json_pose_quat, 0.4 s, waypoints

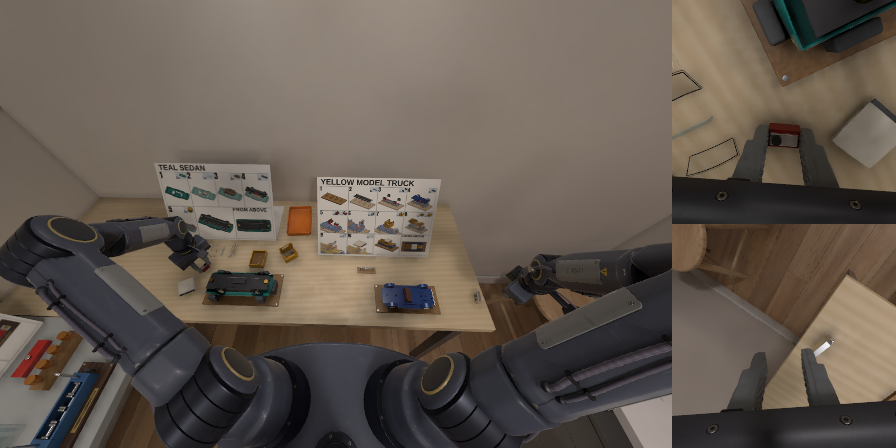R 334 -504 933, 22 -24 -95, -53 78 -32, 31. L 449 499 822, 0 0 -100, -86 51 0, 28. Base. Camera 48 2 1583, 62 2 -78, 3 -100 0
{"right": {"position": [0.334, -0.504, 0.933], "rotation": [0.071, -0.295, 0.941, -0.148], "gripper": 0.031}, "left": {"position": [0.449, 0.499, 0.822], "rotation": [0.000, 0.497, -0.867, 0.000], "gripper": 0.028}, "base": [0.000, 0.000, 0.000]}

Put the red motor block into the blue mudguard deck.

{"right": {"position": [0.334, -0.505, 0.933]}, "left": {"position": [0.449, 0.500, 0.833], "rotation": [0.002, 0.498, -0.867, -0.001], "gripper": 0.001}}
